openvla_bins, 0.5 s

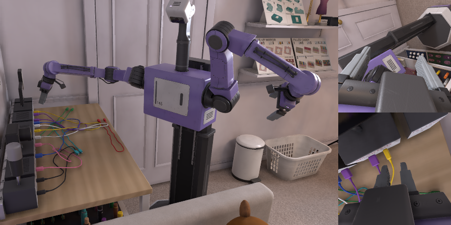R -741 -68 1677, -39 88 28, -16 -36 92, 25. L 418 -24 1160, -21 36 91, -24 88 -41, 94. Base. Camera 675, 5 -93 -36

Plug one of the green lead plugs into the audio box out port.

143 121 142 125 193 156 67 128 128 128 128 128 128 255 128 128 128
